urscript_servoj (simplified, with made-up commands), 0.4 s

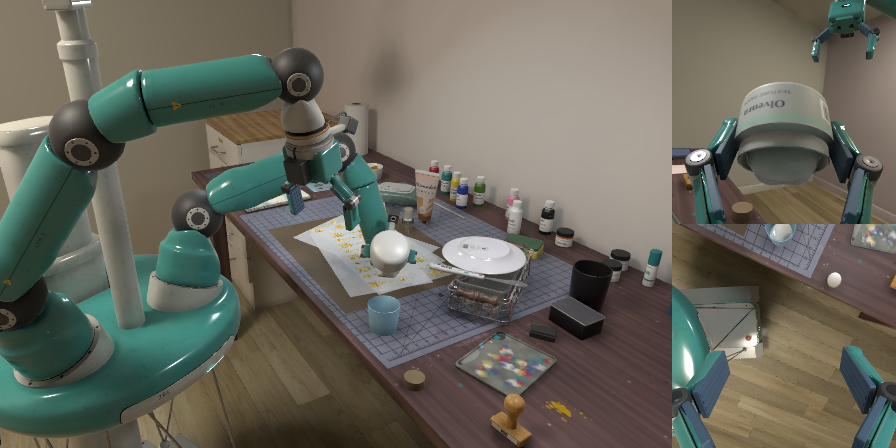R joints -42 42 54 -4 88 -47, 458 121 1111, 0 25 -97, 100 0 0, 95. L joints 49 50 100 77 112 26, 459 334 957, 45 -74 50, -88 -47 9, 74. Torso joints 478. Camera 910 -496 1443, -52 75 -41, 82 57 -1
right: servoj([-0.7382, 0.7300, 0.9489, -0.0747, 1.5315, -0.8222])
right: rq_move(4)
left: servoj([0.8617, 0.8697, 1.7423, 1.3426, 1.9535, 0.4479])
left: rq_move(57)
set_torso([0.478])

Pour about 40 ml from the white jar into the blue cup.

left: servoj([0.8479, 0.8884, 1.6829, 1.2641, 1.9993, 0.2677])
left: rq_move(83)
